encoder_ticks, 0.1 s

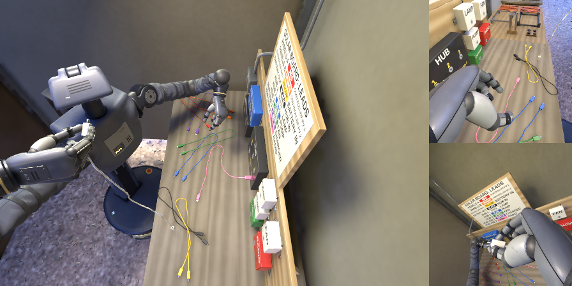R joints 143 54 -80 74 -29 77 -118, 361 -181 726, -33 89 -30, 94 34 -2, 2, tips 16 36 123, 16 60 125, 6 46 62, -10 43 56, -22 42 50. L joints 25 61 13 116 -70 96 -159, 387 288 271, -29 -49 -82, -87 50 1, 24, tips 15 -20 125, 16 -74 126, 6 -44 74, -10 -41 66, -21 -39 60. Torso joints 634. Base. Camera 723 -299 1116, -25 50 -83, 86 51 5
3677,2658,1141,2886,1715,2927,709,2,16,36,123,16,60,125,6,46,62,-10,43,56,-22,42,50,2330,2745,2200,3363,1251,3138,238,24,15,-20,125,16,-74,126,6,-44,74,-10,-41,66,-21,-39,60,634,0,0,2048

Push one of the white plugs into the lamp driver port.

3705,2587,1152,2755,1713,2978,718,0,18,47,119,17,49,121,6,46,62,-11,43,56,-21,42,50,2332,2745,2200,3362,1252,3138,238,24,15,-19,125,16,-74,126,6,-44,74,-10,-41,65,-21,-39,60,633,0,0,2048
